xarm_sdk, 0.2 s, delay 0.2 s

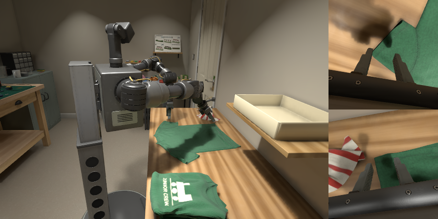R 720 33 58, 58 -14 -80, -24 -97 0, 45. L 442 191 58, 1 0 -100, -24 -97 0, 44. Base. Camera -104 -943 566, 39 86 -34, 92 -40 2
right.set_servo_cartesian([719.7, 32.8, 57.6, 180.0, -37.0, -13.8])
right.set_gripper_position(347)
left.set_servo_cartesian([441.6, 190.6, 57.6, 180.0, -0.3, -13.7])
left.set_gripper_position(341)
base.move(0.0, 0.0, 0.0)

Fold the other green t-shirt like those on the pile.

right.set_servo_cartesian([719.8, 29.1, 57.9, 180.5, -37.1, -14.1])
left.set_servo_cartesian([441.5, 188.9, 58.0, 180.1, -0.3, -13.7])
base.move(0.0, 0.0, 2.0)
